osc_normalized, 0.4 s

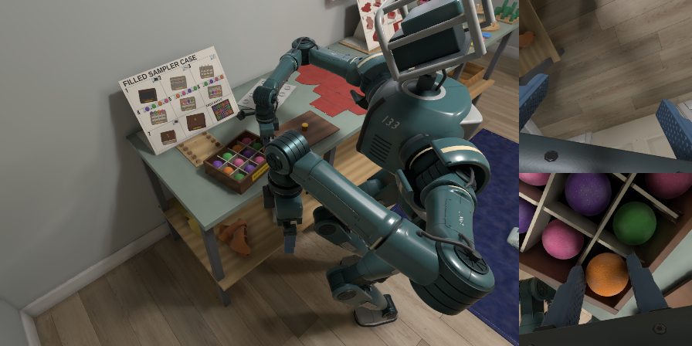R 410 -221 68, 0 2 -100, 2 -100 -2, 42. L 408 274 268, 0 0 -100, 0 100 0, 110. Base. Camera 473 682 842, -2 -70 -71, -100 7 -4

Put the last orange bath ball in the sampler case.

[-0.001, -0.002, -0.029, 0.000, 0.000, 0.000, -0.04, 0.000, 0.000, 0.000, 0.000, 0.000, 0.000, -1.00, 0.000, 0.000, 0.000]
